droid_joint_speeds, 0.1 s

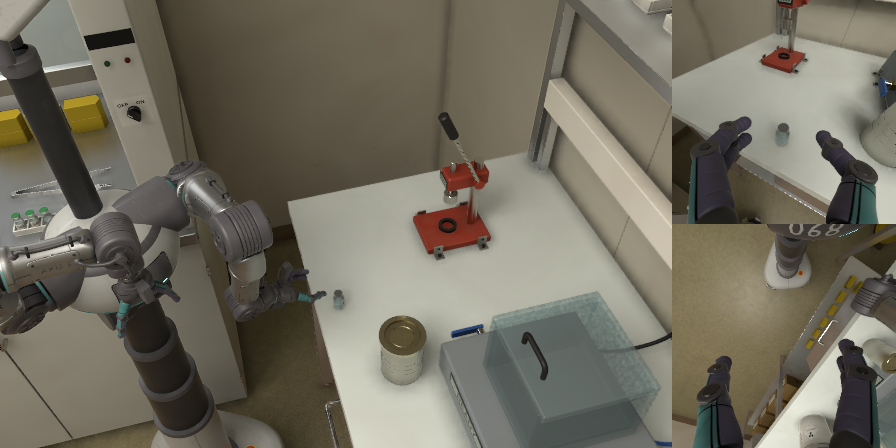R joints 152 22 68 108 -34 -83 -20, 226 -49 367, 0 0 -100, 0 100 0, 83, tips 0 -50 96, 8 49 97, -8 49 97. L joints 115 -10 9 131 88 67 108, 226 285 126, 13 89 -44, 99 -14 0, 53, tips 0 32 96, 8 -32 97, -8 -32 97. Torso joints 464. Camera 901 -242 1200, -51 46 -72, 71 70 -6

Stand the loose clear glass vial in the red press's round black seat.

[0.01, 0.00, 0.01, -0.04, 0.01, -0.03, -0.01, 0.00, 0.000, 0.000, 0.000, 0.000, 0.000, 0.000, 0.000, 0.000, 0.000, 0.05, 0.01, 0.01, 0.03, 0.01, 0.00, -0.02, 0.36, 0.000, 0.000, 0.000, 0.000, 0.000, 0.000, 0.000, 0.000, 0.000, -0.088]
